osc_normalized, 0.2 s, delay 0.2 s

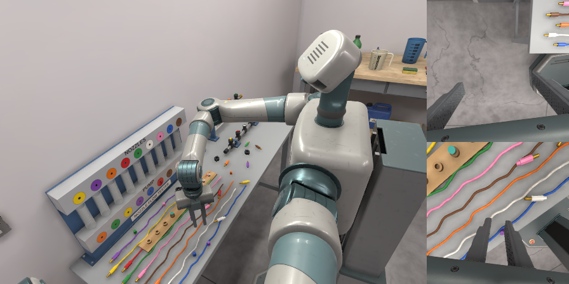R 429 112 89, -1 -1 -100, -81 -58 1, 25. L 397 603 261, 0 0 -100, 0 -100 0, 128. Base. Camera 76 613 876, 38 -73 -57, -91 -40 -9

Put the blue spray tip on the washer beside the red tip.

[-0.009, 0.093, -0.134, 0.000, 0.000, 0.000, 0.61, 0.000, 0.000, 0.000, 0.000, 0.000, 0.000, -1.00, 0.000, 0.000, 0.000]
